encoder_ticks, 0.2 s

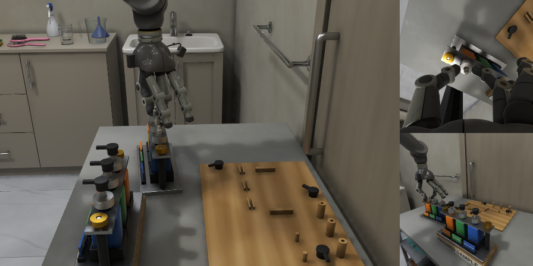R joints -86 40 -46 103 18 60 50, 414 412 144, 3 -2 -100, 75 -67 4, 25, tips 0 -26 175, 30 113 166, 0 23 177, -30 112 167. Torso joints 832. Camera 748 -539 537, -20 89 -42, 98 22 0
1075,2508,1520,3223,2252,2733,2613,25,0,-26,175,30,113,166,0,23,177,-30,112,167,832

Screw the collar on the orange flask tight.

1100,2482,1557,3226,2218,2716,2503,26,0,-26,175,30,112,167,0,23,177,-30,113,166,832
